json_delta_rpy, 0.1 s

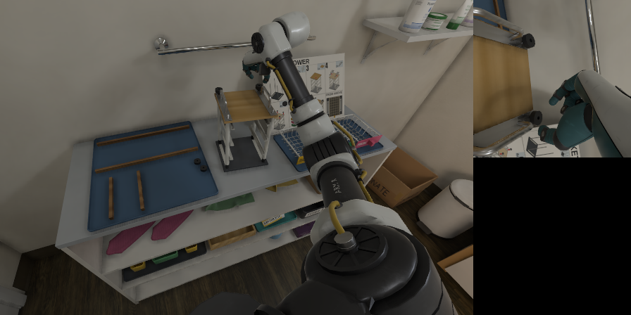R 537 -602 291, 13 -46 -88, 97 26 1, 21, tips 15 22 124, 15 72 125, 6 43 74, -10 40 66, -21 39 59. Base. Head -43 43. Camera 84 -63 627, 49 -50 -72, -68 -73 4

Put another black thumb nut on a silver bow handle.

{"arm": {"position": {"x": -0.7, "y": -0.4, "z": 9.2}, "rotation": {"roll": 0.2, "pitch": -0.2, "yaw": -1.9}, "grip": 0.23}}
